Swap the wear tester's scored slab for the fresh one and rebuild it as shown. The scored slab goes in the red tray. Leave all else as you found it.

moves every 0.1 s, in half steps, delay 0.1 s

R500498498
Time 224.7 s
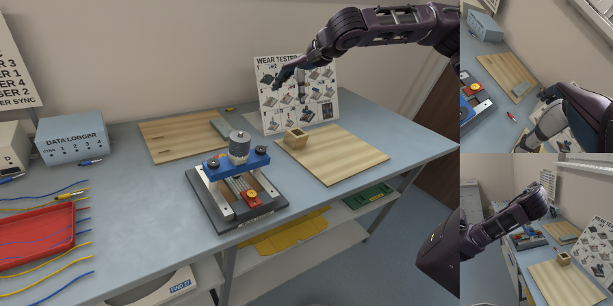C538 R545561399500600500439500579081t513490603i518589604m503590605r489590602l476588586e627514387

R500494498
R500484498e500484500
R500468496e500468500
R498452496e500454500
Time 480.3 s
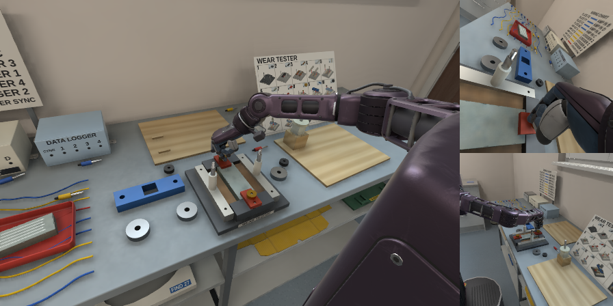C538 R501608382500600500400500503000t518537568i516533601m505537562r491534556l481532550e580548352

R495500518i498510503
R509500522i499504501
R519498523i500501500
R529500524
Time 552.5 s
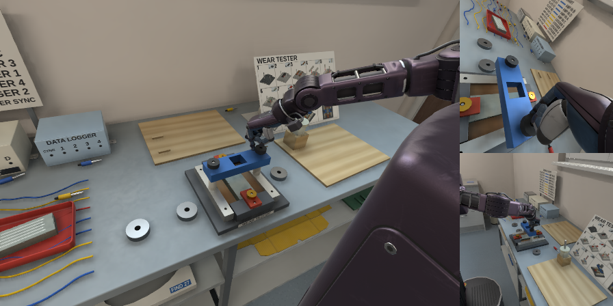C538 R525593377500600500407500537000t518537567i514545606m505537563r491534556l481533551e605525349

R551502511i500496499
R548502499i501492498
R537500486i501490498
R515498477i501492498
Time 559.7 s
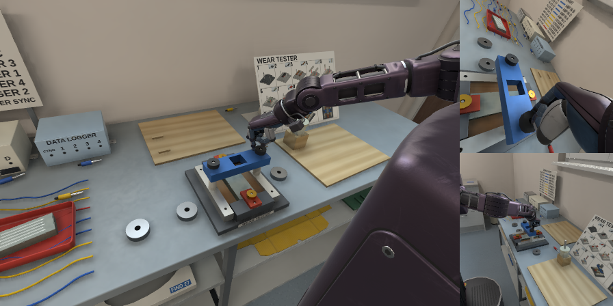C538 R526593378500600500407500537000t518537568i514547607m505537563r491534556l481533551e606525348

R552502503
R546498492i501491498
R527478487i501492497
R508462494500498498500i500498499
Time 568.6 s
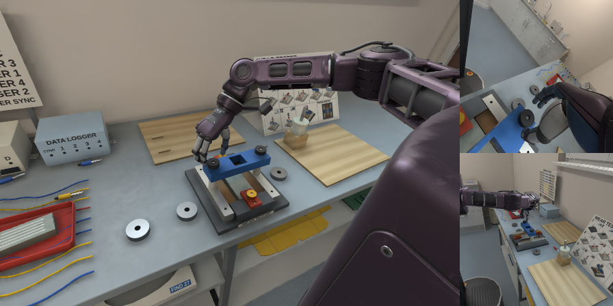C538 R497588359500600500425500434047t512510604i520569605m505569605r492534556l482533550e573530356

R498518498t500503500i500498500m500498500
R498534498502498500500t500506500i500495500m500495500
R498532496
R498514498t500504500i500495500m500495500
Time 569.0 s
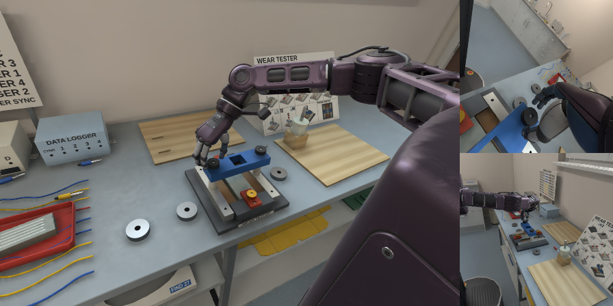C538 R496592359500600500426500433040t513513604i520566605m505566605r492534556l483533550e572532355

Rt500504500i500495500m500495500
Ri500495500m500495500
Rt500503500i500494500m500495500
Rt500503500i500495500m500495500
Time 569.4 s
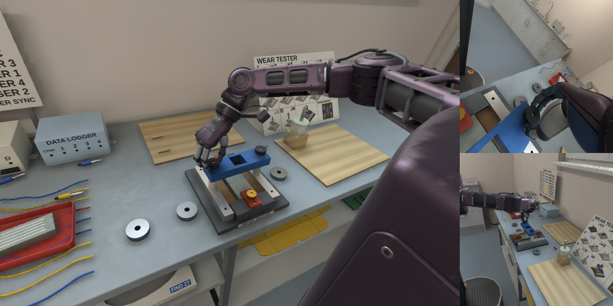C538 R496593359500600501426501433030t513517604i520560605m505560605r492534556l483533550e572533355

Rt500501500i500499500m500495500
Rt500499500m500495500
Rt500506499i499495499m500498499
Rt502520495i499489497m500493496r500500498l500500498
Rt502524493i499487496m500490495
Rr500500497l500500498
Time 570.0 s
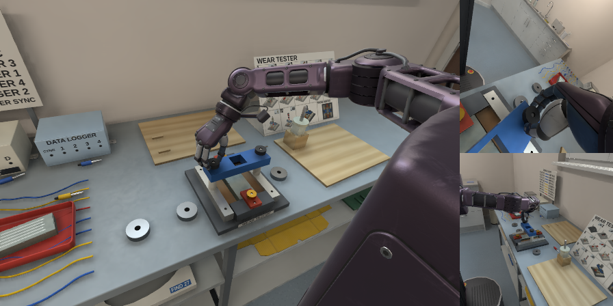C538 R496593359500600501426501433025t512519604i520557605m505556605r492534555l482533549e572533355

Rt502523493i498486496m500489496l500500498
R500498496500508500500t503524493r500500498
R500498496500524500500t503525492r500500498l501500498
R500498496500536500500i498486496r500500498
R500498498500542500500t504526491m499488495r500500498l500500498e528480500
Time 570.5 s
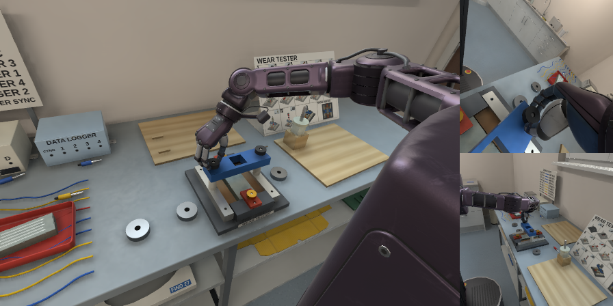C538 R496593359500600500422501438024t511519604i520556605m506555605r492534552l482533547e573533355

R500500498500542500500t507528490i497485495m499487494r500500498l500500498
R500498498500544500500t509531488i497484494m499485493r500500498
R500498498500538500500t510531488r500501498l500501498
R500498498500528500500t512531487l500501499
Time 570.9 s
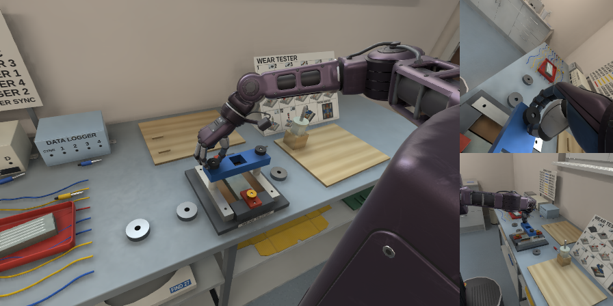C538 R496593359501600500408501461023t507520604i521555605m506555605r492534549l482533544e578529355

R500498498502518500500t514531487
R500498498500496500500
Rt515531487i496484494m498484493r499501499l500501499
hold
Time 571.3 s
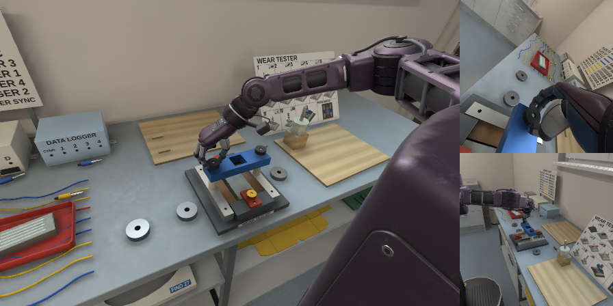C538 R496593359501600500404501472022t506521603i521555605m506556605r492535548l482534543e579527355

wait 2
R498498496t511523493i498487496m501490496
Rt503507499i499496499m501497499
Rt500499500i500501500m500501500
R500496496t500497500i500504500m499503500
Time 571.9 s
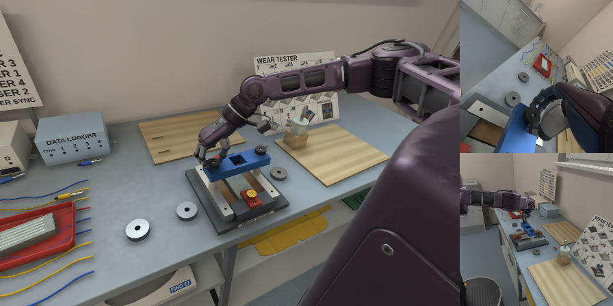C538 R496593359501600500405500469023t508520604i521556605m504555605r491535547l482535543e579528355

R500494498t501495500i500506500m499505500
R500492498t504484500i500518500m500519500r500498502l500499501
R498482498t505479500i499521500m501523500r500499505l500498504
R500474500500502500500t504484500m502517500r500499504l500499503
